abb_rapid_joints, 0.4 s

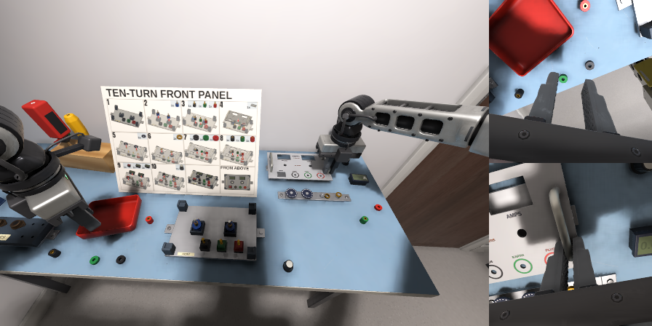R joints 85 42 -104 77 -90 73 -142, 519 -266 35, 0 0 -100, -5 -100 0, 8. L joints 103 84 -106 134 -92 87 9, 300 311 132, 0 0 -100, -65 -76 0, 28. Torso joints 448. Base. Head 0 46. Camera 121 0 473, 70 0 -72, 0 -100 0
T_ROB_R: MoveAbsJ [85.3,42.2,-103.5,77.1,-90.0,73.1,-142.0], vmax, fine, tool0;
T_ROB_R: g_MoveTo 7.7;
T_ROB_L: MoveAbsJ [103.1,84.4,-106.4,134.1,-91.6,86.7,8.8], vmax, fine, tool0;
T_ROB_L: g_MoveTo 28.3;
Set_torso [448.4];
Set_base [0.0,0.0,0.0];
Set_head [0.1,45.7];

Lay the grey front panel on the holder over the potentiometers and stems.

T_ROB_R: MoveAbsJ [88.7,46.3,-102.8,85.1,-90.0,76.4,-138.4], vmax, fine, tool0;
T_ROB_R: g_MoveTo 0.0;
T_ROB_L: MoveAbsJ [103.1,84.5,-106.4,134.2,-91.6,86.8,8.8], vmax, fine, tool0;
Set_base [-0.1,0.0,0.0];
